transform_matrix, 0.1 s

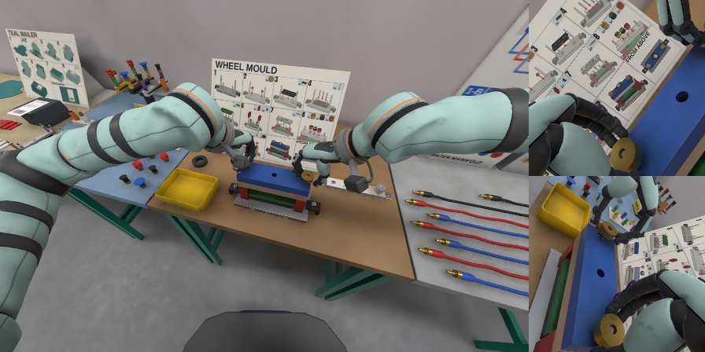R 441 -97 989, 1 2 -100, 71 71 2, 33, tips 12 17 104, 20 62 105, 5 63 105. L 482 55 991, 1 0 -100, -90 43 -1, 34, tips 13 -16 104, 20 -62 105, 5 -63 105. Base. Head 1 39. Camera 180 0 1303, 64 1 -77, 1 -100 0
right matrix: -0.705 0.709 0.010 0.441 0.709 0.705 0.021 -0.097 0.008 0.022 -1.000 0.989; gripper: 0.033; thumb: 0.012 0.017 0.104; index: 0.020 0.062 0.105; middle: 0.005 0.063 0.105
left matrix: -0.426 -0.904 0.013 0.482 -0.905 0.426 0.002 0.055 -0.007 -0.011 -1.000 0.991; gripper: 0.034; thumb: 0.013 -0.016 0.104; index: 0.020 -0.062 0.105; middle: 0.005 -0.063 0.105
base: 0.000 0.000 0.000
head: 0.010 0.676

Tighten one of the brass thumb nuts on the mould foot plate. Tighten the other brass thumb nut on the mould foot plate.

right matrix: -0.705 0.709 0.000 0.441 0.709 0.705 0.012 -0.097 0.008 0.009 -1.000 0.990; thumb: 0.012 0.016 0.104
left matrix: -0.426 -0.905 0.013 0.482 -0.905 0.426 0.002 0.055 -0.008 -0.011 -1.000 0.990; gripper: 0.035; thumb: 0.013 -0.015 0.104
head: 0.012 0.676
